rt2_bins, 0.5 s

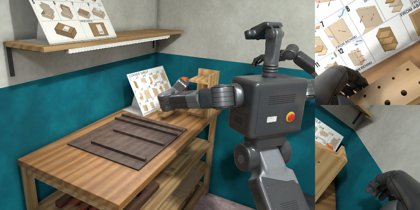R 435 -300 352, 41 12 -91, 87 24 42, 70, tips 15 4 124, 21 89 125, 4 89 125, -12 90 122, -28 92 108. L 671 185 57, 10 -14 -98, -81 -58 0, 54, tips 16 -12 124, 20 -81 125, 4 -81 125, -13 -80 121, -27 -82 109. Base. Camera -906 868 689, 88 -33 -34, -34 -94 3

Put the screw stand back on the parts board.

0 128 128 128 128 128 128 70 128 128 128 128 128 128 128 128 128 128 128 128 128 128 128 126 132 133 128 128 128 151 128 128 128 128 128 128 128 128 128 128 128 128 128 128 128 128 128 128
